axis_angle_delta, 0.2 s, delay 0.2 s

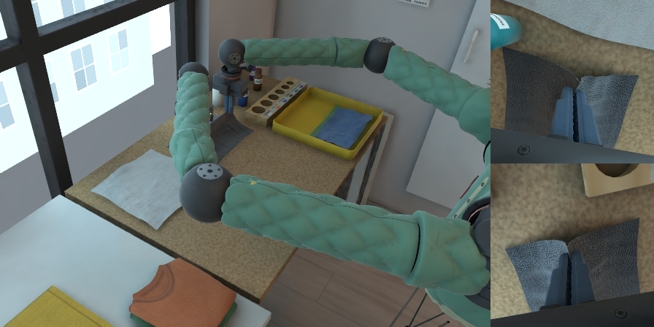R 931 -199 841, 0 0 -100, -100 -2 0, 2. L 927 8 841, 0 0 -100, 100 1 0, 2. Base. Camera 225 941 1661, 38 -69 -62, -85 -52 6

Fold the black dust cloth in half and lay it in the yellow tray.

right position: 0.0 0.1 4.2; rotation: -0.32 0.94 0.14 0.2; gripper: 0.0
left position: 0.1 0.1 4.3; rotation: -0.52 0.85 0.01 0.7; gripper: 0.2
base: 0.0 0.0 0.0
